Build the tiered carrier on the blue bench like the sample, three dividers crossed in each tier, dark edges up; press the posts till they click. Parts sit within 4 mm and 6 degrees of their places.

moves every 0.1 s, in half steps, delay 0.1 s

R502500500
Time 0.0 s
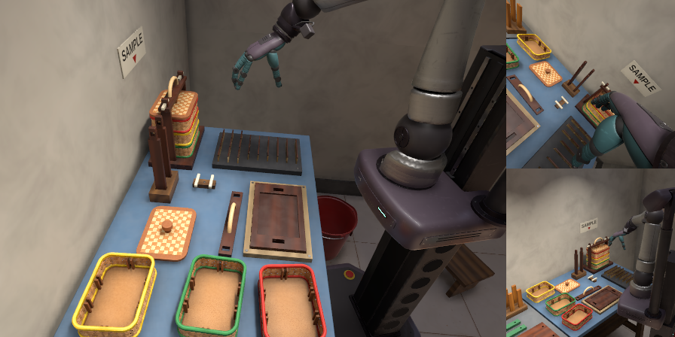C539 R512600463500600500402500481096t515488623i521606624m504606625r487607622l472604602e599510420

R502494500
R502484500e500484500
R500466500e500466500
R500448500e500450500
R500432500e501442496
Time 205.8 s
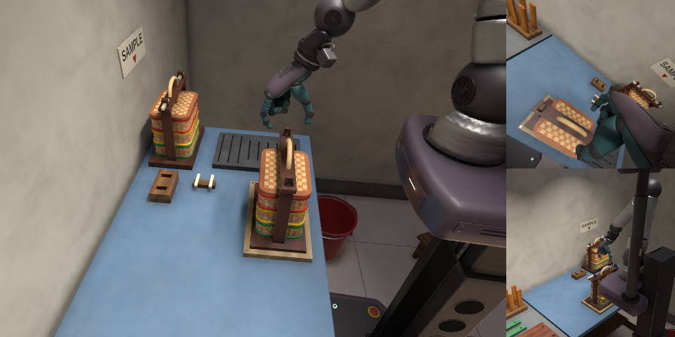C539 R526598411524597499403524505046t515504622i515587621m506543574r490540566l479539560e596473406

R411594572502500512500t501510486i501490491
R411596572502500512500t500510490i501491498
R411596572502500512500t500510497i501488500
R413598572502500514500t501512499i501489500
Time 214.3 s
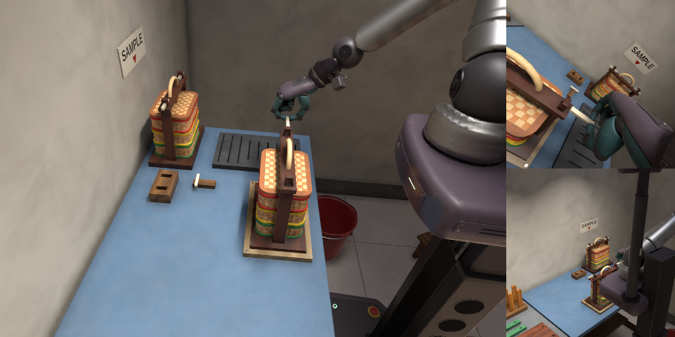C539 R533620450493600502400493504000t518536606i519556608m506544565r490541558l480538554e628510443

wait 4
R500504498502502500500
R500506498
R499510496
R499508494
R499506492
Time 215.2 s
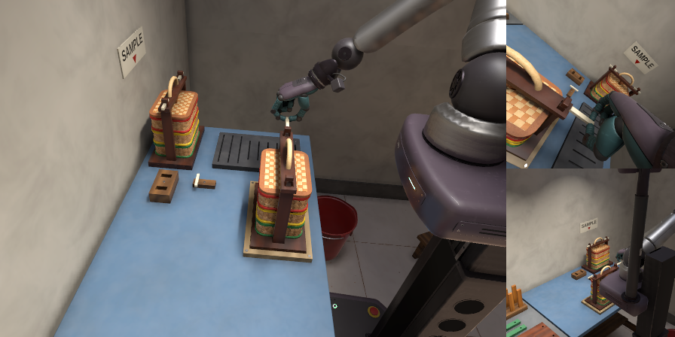C539 R533621450493600503400493504000t518536606i519556608m506544565r490541558l480538554e626509443

R501504492
R500502490
R500500488
R500500488
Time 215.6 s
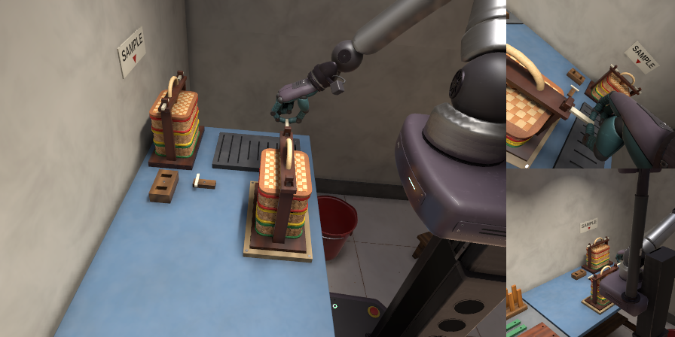C539 R533622449493600503400493504000t518536606i519556608m506544565r490541558l480538554e624508443

R500500488
R500500488
R500498490
hold
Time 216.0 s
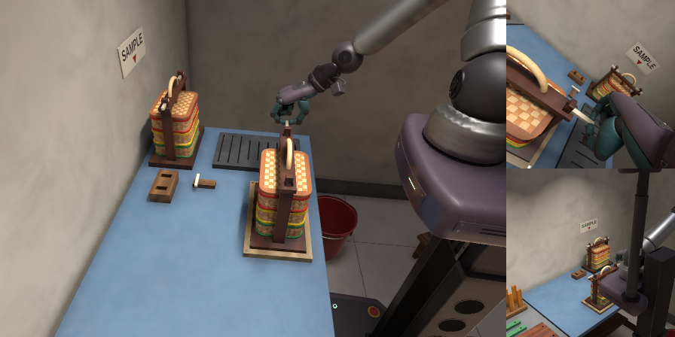C539 R533622448493600503400493504000t518536606i519556608m506544565r490541558l480538554e623507443

hold
hold
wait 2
R499500494
hold
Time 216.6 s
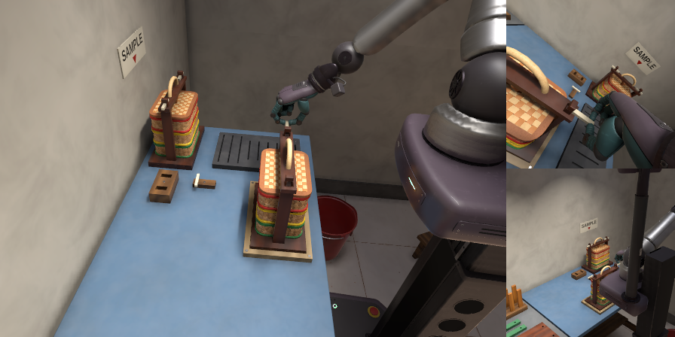C539 R533622447493600503400493504000t518536606i519556608m506544565r490541558l480538554e623507443

hold
hold
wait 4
R502500487
R501498480
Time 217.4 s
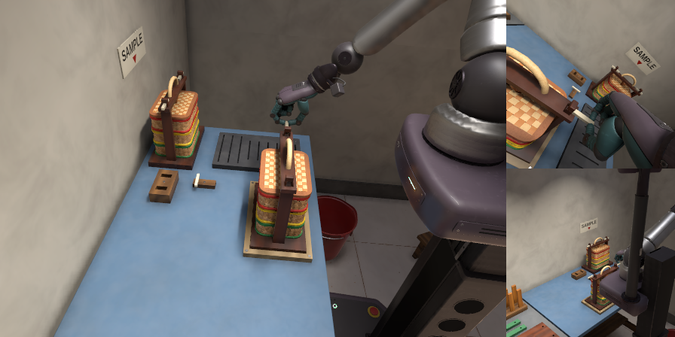C539 R533622447493600503400493505000t518536606i519556608m506544565r490541558l480538554e622506443

R501498473
R501500469500500500500
R500500467
R500500467
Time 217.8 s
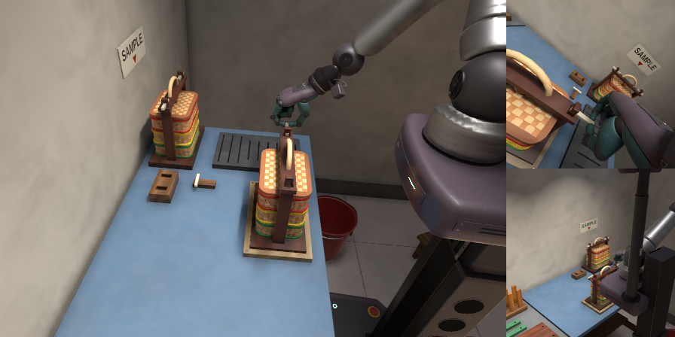C539 R533622444493600503400493505000t518536606i519556608m506544565r490541558l480538554e620504442

R500498467
R501500471
hold
R501500484
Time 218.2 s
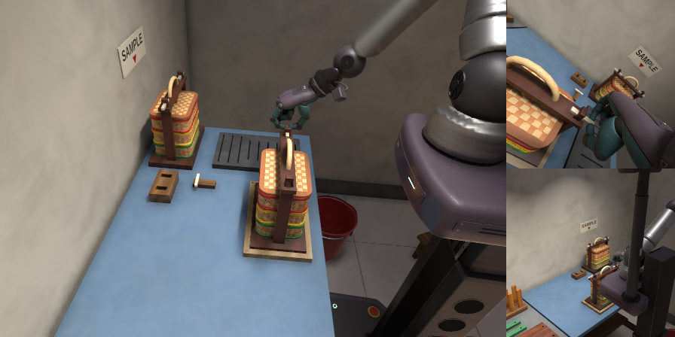C539 R532622441493600503400493505000t518536606i519556608m506544565r490541558l480538554e616502441

hold
hold
hold
hold
hold
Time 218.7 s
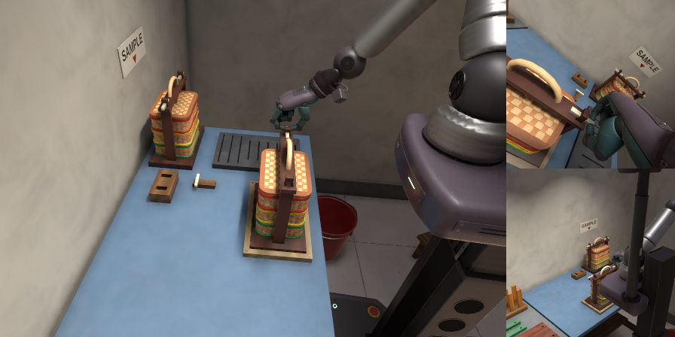C539 R532622440493600503400493505000t518536606i519556608m506544565r490541558l480538554e615501441

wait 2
Rt501507496i501492496l499500500
Rt499500500i500499500l500500501
Rt500498500i500502500l501500500
Rt501496501i500503500l501500500
Rt501497501
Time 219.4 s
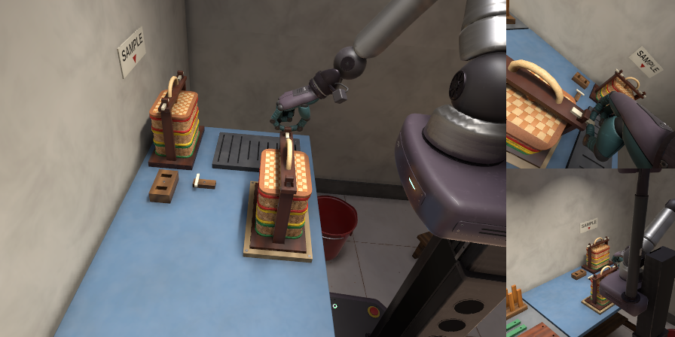C539 R532622439493600503400493505001t517535606i518558608m506544565r490541557l479538554e615501441

Rt500499500
R502498500i500501500
R500498502
R501496504
Ri500502500m500500502r500500502l500500501
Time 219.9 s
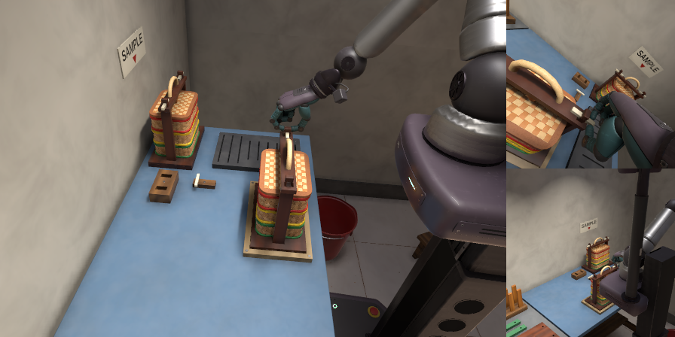C539 R532622439493600503400493505003t518533606i518560608m506544565r490541557l479538554e615501441

Rm500500506r500499504l500500502
Rm500500506l500501504
Rm500500506r500500506
Rm500500504r499501504l500501503
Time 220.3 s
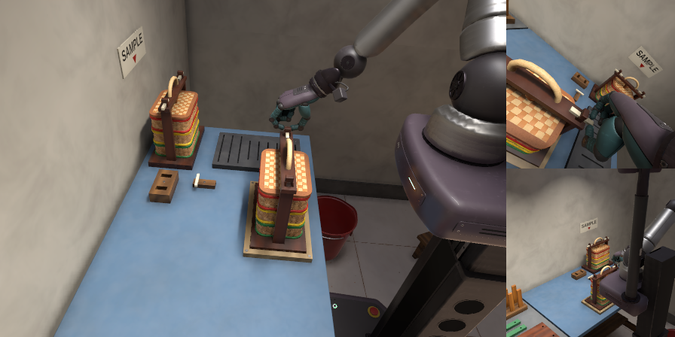C539 R532621440493600503400493505004t518533606i518561608m506544570r491540561l479538557e616501441

Rr499501503
Rr500500502
Rm500500501
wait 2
R502478500t500499501
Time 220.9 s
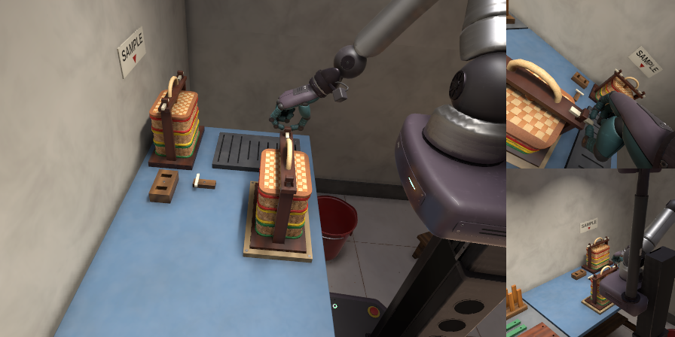C539 R532622440493600503400493505004t518533606i518562608m506543574r490540566l479539559e616501441

R500458500
R490446500
R474454502
R446482503500500498500
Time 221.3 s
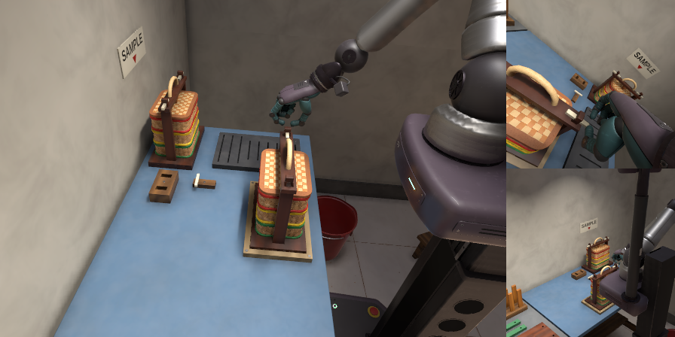C539 R532616440493600503400493505005t518532607i518562608m506543574r490540566l479539559e619498438

R418514508
R396544510
R384564512500500498500
R382572512499502496500
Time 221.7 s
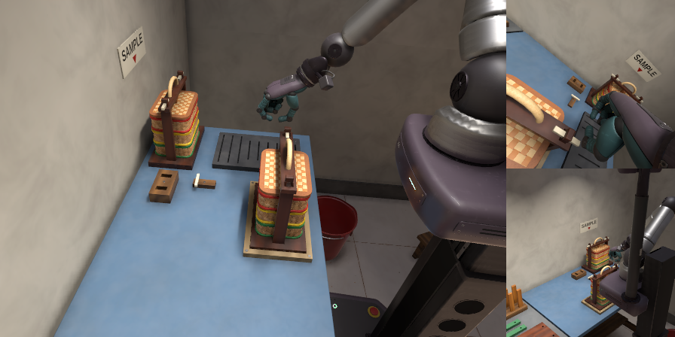C539 R519618442494600502400494505005t518532607i518562608m506543574r490540566l479539559e602500441

R382576512
R384578510499502496500
R384580510
R386582510500500498500
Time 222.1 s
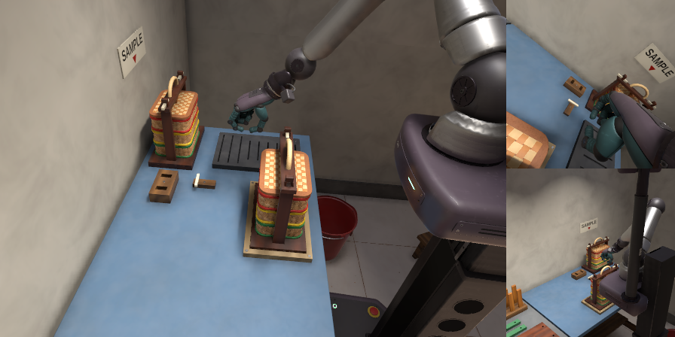C539 R501630444496600501400496506005t518532607i518562608m506543574r490540566l479539559e580510444

R390584511500500498500
R394590510
R400594509500502498500
R410602507500502498500
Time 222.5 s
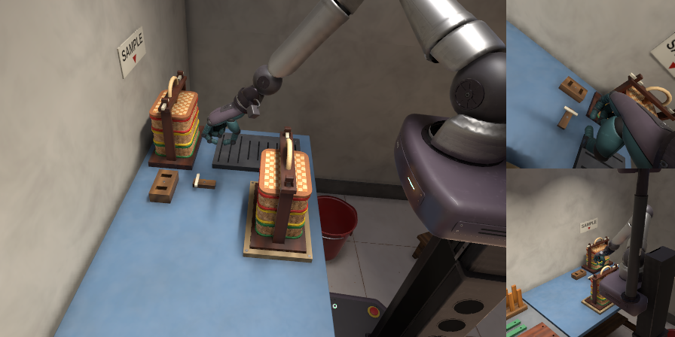C539 R485642446498600500400498506005t518532607i518562608m506543574r490540566l479539559e568521445

R422606507
R444604506502500498500
R464594502502500498500
R482574501
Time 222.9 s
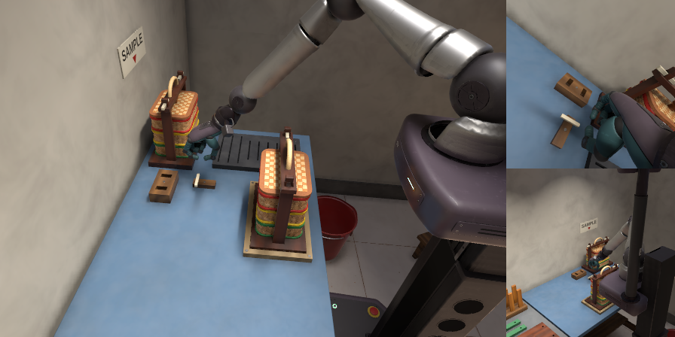C539 R471660448500600500400500506005t518532607i518562608m506543574r490540566l479539559e555543444

R494552499
hold
R502512498
R502504500
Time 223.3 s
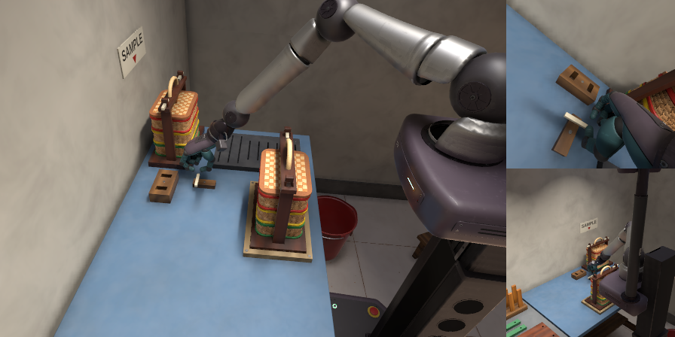C539 R469669448500600500400500506005t518532607i518562608m506543574r490540566l479539559e554549444

hold
hold
hold
hold
hold
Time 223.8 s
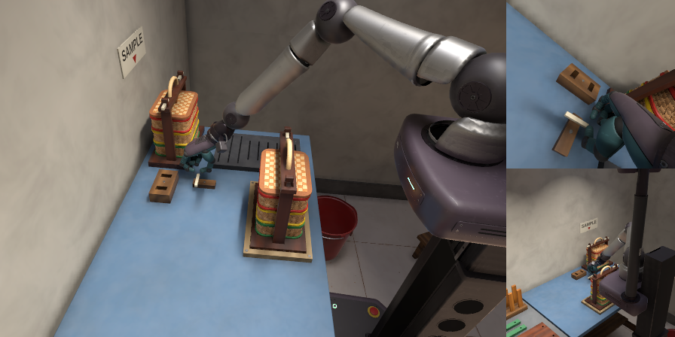C539 R469669448500600500400500506005t518532607i518562608m506543574r490540566l479539559e553550444

hold
R502496498
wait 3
R500512500498496500500
R500524500498492500500
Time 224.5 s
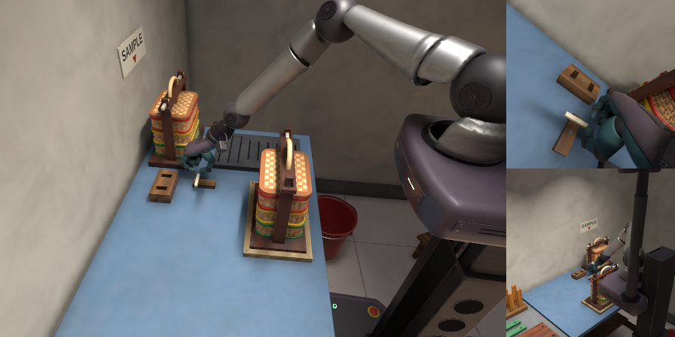C539 R469669448500600500400500506005t518532607i518562608m506543574r490540566l479539559e554550444

R500532500
R500528500
hold
hold
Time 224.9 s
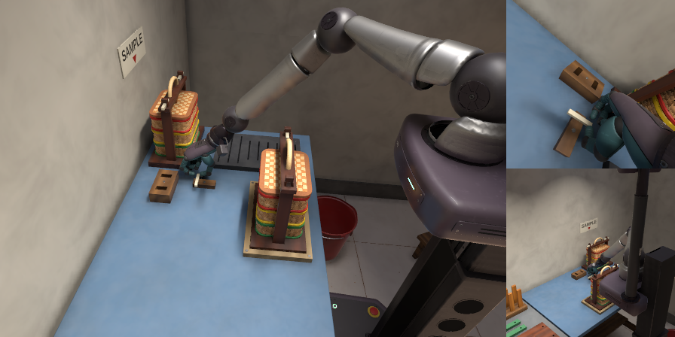C539 R469674448500600499400500503005t518532607i518562608m506543574r490540566l479539559e556557446

hold
hold
Rt500505500i500495500
hold
Ri500495500
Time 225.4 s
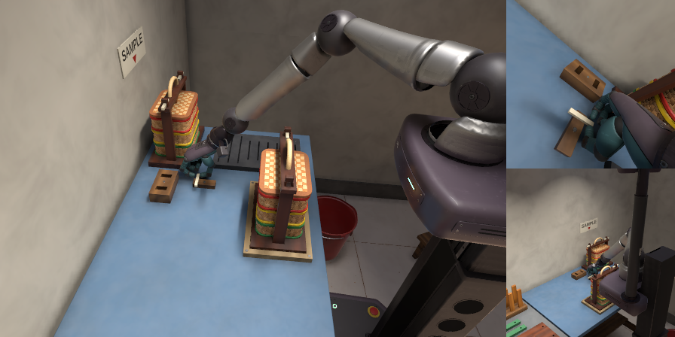C539 R469674448500600500400500503004t518533607i518560608m506543574r490540566l479539559e556557446

Rt500498499i500499499
Rt500503497i501494497m500500499r500500499l500500499
Rt501509494i502490494m500500497r500500497l501500497
Rt502514492i503487492
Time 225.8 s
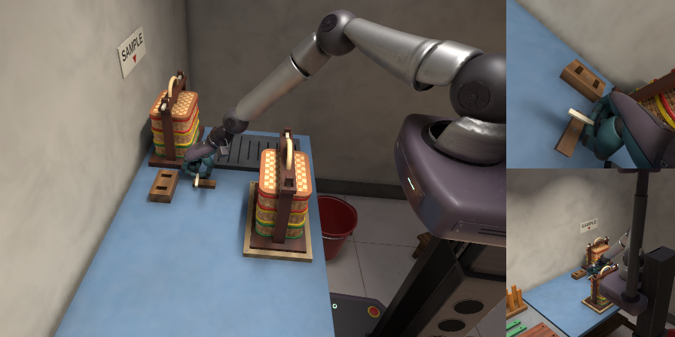C539 R469674448500600500400500503000t518536606i519556607m506543573r490540565l478539559e556557446

Rm500500497r500500497l501501497
Rt502513494i503486492m500500497r500500497
Rm500500497r500500497l500500498
Rm500500497r500500497l500500498
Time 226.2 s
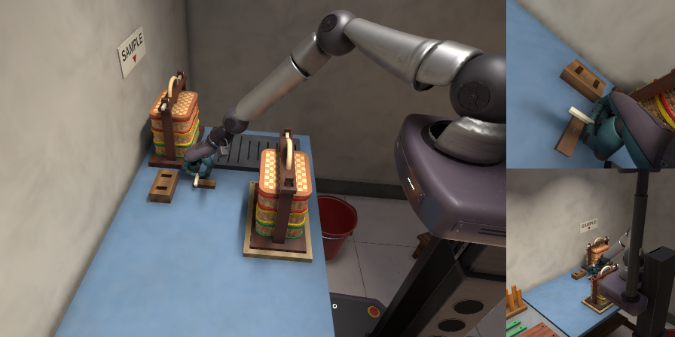C539 R469674448500600500400500503000t518538605i519555608m507544569r490540561l479540555e556557446

Ri503486491m500500497r500500497l500500498
hold
Rm500500498r500501498l502498501
hold
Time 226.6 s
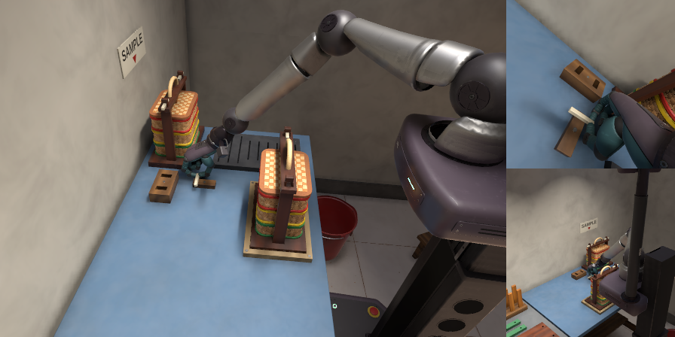C539 R469674448500600500400500503000t518538605i519555608m507544565r491541558l480539554e556557446

Rl501499501
Rm500500499
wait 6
R502478498500504500500
R503458495500510500500
R504440489500522502500
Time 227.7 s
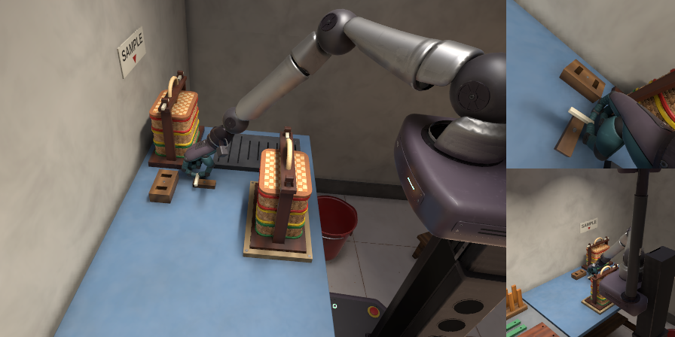C539 R469673448500600499400500504000t518538605i519555608m507544564r491541558l480538554e556557446

R509436480500534502500
R515438471501544504500
R519440466503550504500
R522442462503554504500
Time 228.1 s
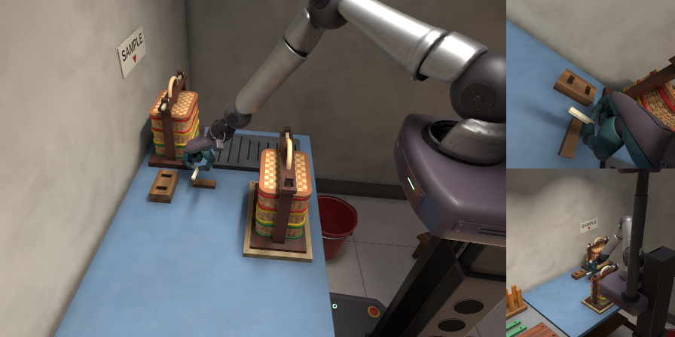C539 R470664444498600499402499521000t518538605i519555608m507544564r491541558l480538554e547541438

R523446459503554504500
R525450455505554503500
R526454453505554503500
R528456449505552503500
